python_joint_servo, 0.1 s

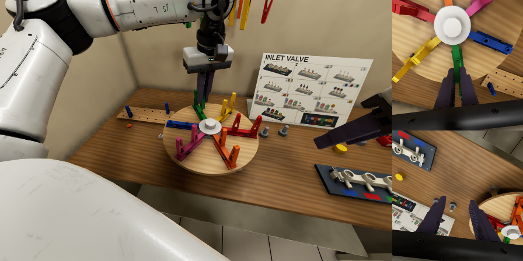R joints 135 43 -106 118 108 -77 37, 433 -138 235, 36 10 -93, -55 83 -12, 50. L joints 116 35 -101 89 -79 96 -81, 518 211 184, 12 13 -98, -74 67 0, 11. Torso joints 323. Base. Head 28 46. Camera 141 38 443, 61 33 -72, 47 -88 0
right.servo_j([2.359, 0.758, -1.848, 2.060, 1.878, -1.353, 0.645])
right.gripper.move(0.050)
left.servo_j([2.020, 0.611, -1.769, 1.546, -1.380, 1.678, -1.411])
left.gripper.move(0.011)
torso.move(0.323)
base.move(0.000, 0.000, 0.000)
head.move(0.489, 0.801)

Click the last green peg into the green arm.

left.servo_j([2.015, 0.614, -1.770, 1.552, -1.384, 1.673, -1.409])
left.gripper.move(0.000)
